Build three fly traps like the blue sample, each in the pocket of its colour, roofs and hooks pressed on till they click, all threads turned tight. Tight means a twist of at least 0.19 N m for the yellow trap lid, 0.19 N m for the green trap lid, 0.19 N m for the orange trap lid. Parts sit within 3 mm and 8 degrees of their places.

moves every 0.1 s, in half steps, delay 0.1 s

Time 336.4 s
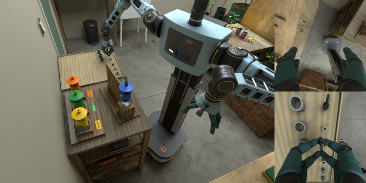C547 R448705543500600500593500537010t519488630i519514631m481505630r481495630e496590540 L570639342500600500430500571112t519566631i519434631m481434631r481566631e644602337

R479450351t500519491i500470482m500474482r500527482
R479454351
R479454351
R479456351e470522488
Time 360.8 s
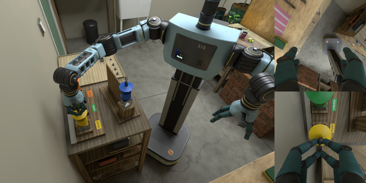C547 R436666366500600500593500536010t519487631i519513630m481505630r481494630e466618437 L600639335500600500416500554112t519566631i519434631m481434631r481566631e673602347

R501512503
R501510503
R501510503t500511496i500484494
R501510503
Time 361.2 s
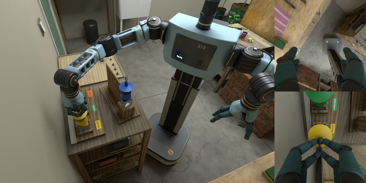C547 R436668366500600500593500536010t519487631i519513630m481505630r481494630e466619437 L599639335500600500416500554112t519566631i519434631m481434631r481566631e673602347

R501510503
R501510503
R501498503
hold
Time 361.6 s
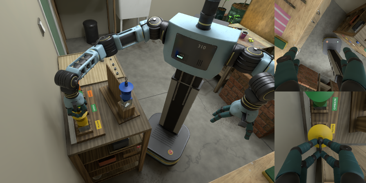C547 R436669366500600500593500536010t519487631i519513631m481505630r481494630e466619437 L600639335500600500416500554112t519566631i519434631m481434631r481566631e673602347

hold
hold
hold
hold
R501500503i500482492m500484492r500515492
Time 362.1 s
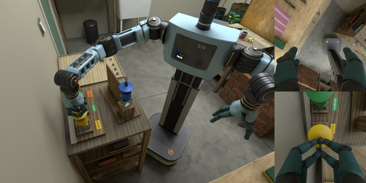C547 R436669366500600500593500536010t519487631i519514631m481505630r481494630e466619437 L600639335500600500416500554112t519566631i519434631m481434631r481566631e673602347

R501502503t500517492i500473485m500476485r500524485
R501506503t500520490i500470482m500473482r500527482
R501508503i500470482m500473481
R501512503t500520490r500527482
R501514503
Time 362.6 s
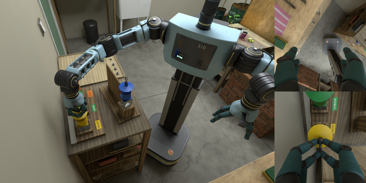C547 R436669366500600500593500536009t519488631i519513630m481505630r481495630e466619437 L600639335500600500416500554112t519566631i519434631m481434631r481566631e673602347

R498518504
R498520504
R498522504
R498524504
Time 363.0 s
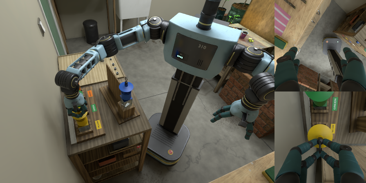C547 R436670366499600500593501536009t519487630i519512630m481505630r481495630e466619436 L600639335500600500416500554112t519566631i519434631m481434631r481566631e673602347

R498526504
R498530504
R498532504
R497502503
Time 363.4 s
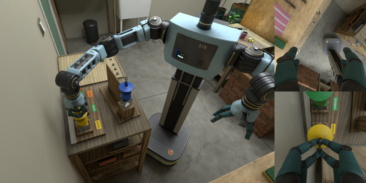C547 R436670366499600501593501537009t519487630i519512629m481505630r481495630e467620436 L600639335500600500416500554112t519566631i519434631m481434631r481566631e673602346

hold
hold
hold
L500498504
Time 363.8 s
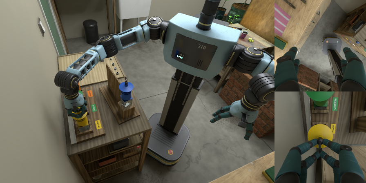C547 R435670366499600501593500536009t519487630i519512629m481505630r481495630e467619436 L600639335500600500416500554112t519566631i519434631m481434631r481566631e673602346

hold
hold
R500502504t500512495i500483492m500484491r500516491
Rt500501499i500498499m500498499r500502499
Rt500498500i500502500m500502500r500498500
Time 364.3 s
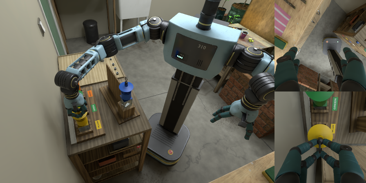C547 R436670366500600501593500536009t519487630i519512630m481505630r481495630e466619436 L600639335500600500416500554112t519566631i519434631m481434631r481566631e673602347

Rt500496500i500503500m500504500r500496500
Ri500503500
hold
R501498503t500501500
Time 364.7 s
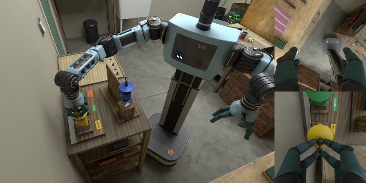C547 R436670366500600500593500536016t519483630i519516630m481508630r481491630e466620437 L599639335500600500416500554112t519566631i519434631m481434631r481566631e673602347

R501494503i500500501m500507500r500493500
R501470503t500500501m500508501r500493501
R501444503i500500501
R501424503500498500500t500499501r500496501
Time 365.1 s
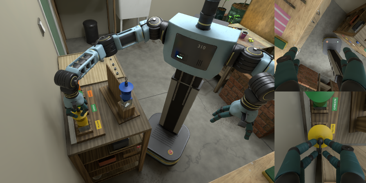C547 R435668366500600500593500536017t519484631i519517631m481515631r481485631e466619437 L599639335500600500416500554112t519566631i519434631m481434631r481566631e673602347

R502418510501492498500t500494500i500506500m500507500r500492500
R501426533501472498500t500493500i500507500m500508500r500492500
R498438562500452500500
R495454595500432500500
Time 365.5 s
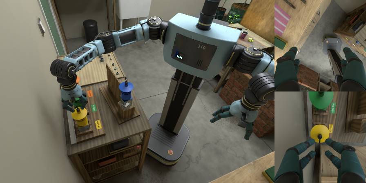C547 R435656368500600500590500543028t519478631i519522631m481522631r481478631e465615438 L600639335500600500416500554112t519566631i519434631m481434631r481566631e673602347

R493468622500416500500
R495480638501404498500
R493488647501396498500
R495494647503392499500
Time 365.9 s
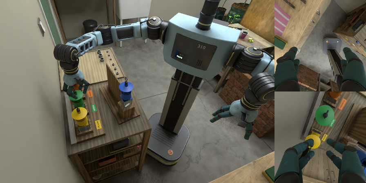C547 R434651386499600499563501578031t519476631i519524631m481524631r481476631e461614454 L599639335500600500416500554112t519566631i519434631m481434631r481566631e673602347

R495496647503390499500
R495498647503388499500
R495500647503390499500
R496500646501396498500
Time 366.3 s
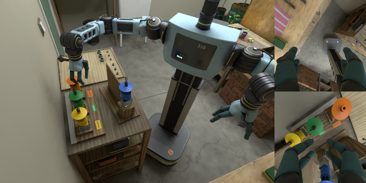C547 R433651409499600500509501600032t519476631i519524631m481524631r481476631e461610476 L599639335500600500416500554112t519566631i519434631m481434631r481566631e673602347

R497500639501402498500
R497500618501412498500
R499500592503424499500
R500500558503448499500
